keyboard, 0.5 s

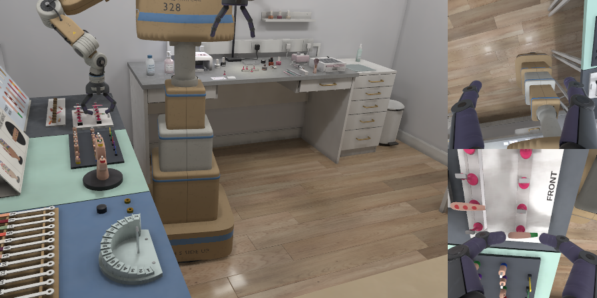R -498 601 1544, -5 100 5, 92 2 39, 47, tips 0 -32 131, 0 32 131. L 45 225 1448, 0 100 0, -98 0 -18, 126, tips 0 75 146, 0 -74 147. Base. Camera 1412, 2 43 90, 100 -5 0

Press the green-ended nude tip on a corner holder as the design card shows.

R> r9
